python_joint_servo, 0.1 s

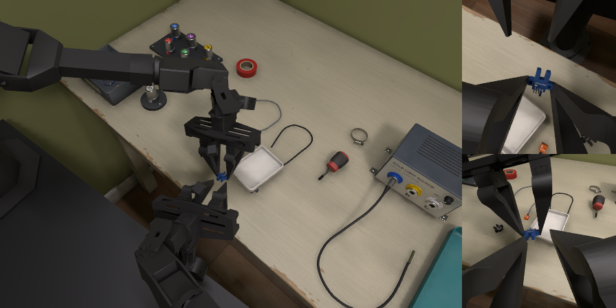R joints 81 31 90 -71 62 -85, 304 11 131, 86 12 -49, 28 -92 26, 26. L joints 47 38 67 26 78 46, 351 31 101, -32 -29 -90, -15 96 -25, 25. Camera 117 -149 664, 42 29 -86, 57 -82 0
right.servo_j([1.422, 0.539, 1.579, -1.239, 1.084, -1.489])
right.gripper.move(0.026)
left.servo_j([0.817, 0.664, 1.161, 0.460, 1.353, 0.809])
left.gripper.move(0.025)

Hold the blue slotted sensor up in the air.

right.servo_j([1.422, 0.539, 1.577, -1.239, 1.084, -1.490])
left.servo_j([0.808, 0.673, 1.142, 0.489, 1.373, 0.904])
left.gripper.move(0.015)
